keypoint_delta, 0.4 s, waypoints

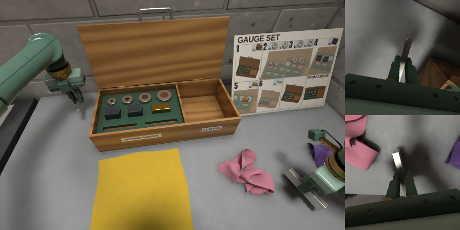R 365 466 138, 0 100 1, 91 0 43, 13. L -366 451 456, 0 100 0, 96 0 29, 13. Base. Head 0 50. Camera 521, 0 77 64, 100 0 0

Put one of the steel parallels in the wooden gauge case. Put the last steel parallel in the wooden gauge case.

R463450550513500500484500498 L523423432490501484513501509 B500500500
